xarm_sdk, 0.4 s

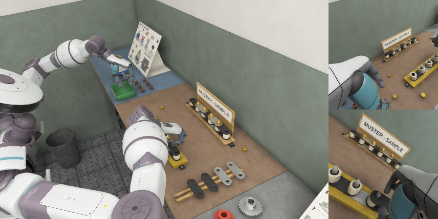R 688 -124 898, 2 -2 -100, 100 -1 3, 23, tips 24 28 134, 25 88 136, 8 54 89. L 634 330 1024, -6 -25 -97, -97 25 0, 20, tips 21 -30 153, 22 -86 155, 8 -55 92. Base. Camera 391 -887 1693, 28 76 -58, 91 -41 -10
right.set_servo_cartesian([687.8, -123.6, 898.0, 178.6, 1.3, 89.4])
right.set_gripper_position(162)
right.move_thumb(24.2, 28.1, 133.7)
right.move_index(25.4, 87.8, 135.6)
right.move_middle(8.4, 54.5, 89.2)
left.set_servo_cartesian([634.4, 330.0, 1024.3, -179.9, -14.9, -104.3])
left.set_gripper_position(139)
left.move_thumb(21.3, -30.3, 153.1)
left.move_index(22.3, -85.9, 155.1)
left.move_middle(8.4, -54.5, 92.5)
base.move(0.0, 0.0, 0.0)

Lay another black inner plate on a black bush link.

right.set_servo_cartesian([686.6, -163.2, 910.8, 178.6, 1.3, 89.4])
right.set_gripper_position(165)
right.move_thumb(24.3, 28.0, 133.7)
right.move_index(25.4, 87.7, 135.5)
right.move_middle(8.4, 54.3, 92.3)
left.move_thumb(21.7, -30.5, 153.0)
left.move_index(22.2, -85.0, 155.1)
left.move_middle(8.3, -54.7, 92.7)
base.move(0.0, -0.1, 0.0)
